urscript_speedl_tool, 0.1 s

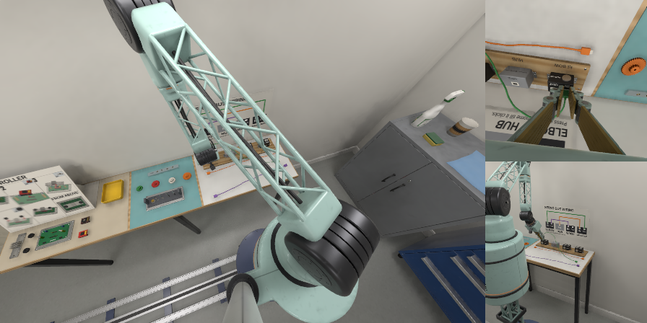R -224 881 598, -17 83 53, -95 1 -32, 15. Base. Head -17 58. Camera 967, 0 85 53, 100 0 0

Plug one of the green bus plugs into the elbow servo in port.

speedl(in_tool([0.000, 0.000, 0.000, 0.00, 0.00, 0.00]), a=5)
rq_move(216)
set_base([0.000, 0.000, 0.00])
set_head([0.00, 0.00])
